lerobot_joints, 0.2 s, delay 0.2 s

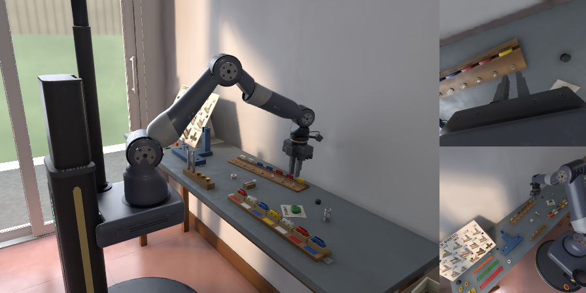R joints 18 51 63 3 67 -20, 591 -162 69, -1 5 -100, 2 -100 -5, 18. Torso joints 413. Base. Camera -295 -988 570, 52 79 -32, 84 -54 2
{"j1.pos": 17.9, "j2.pos": 51.4, "j3.pos": 62.8, "j4.pos": 2.5, "j5.pos": 67.2, "j6.pos": -20.2, "grip.pos": 16, "t1.pos": 412.7, "forward.pos": 0.0, "left.pos": 0.0, "turn_left.pos": 0.0}

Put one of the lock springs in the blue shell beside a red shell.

{"j1.pos": 16.5, "j2.pos": 52.3, "j3.pos": 64.0, "j4.pos": 0.1, "j5.pos": 63.9, "j6.pos": -23.3, "grip.pos": 16, "t1.pos": 412.8, "forward.pos": 0.0, "left.pos": -0.1, "turn_left.pos": 0.0}
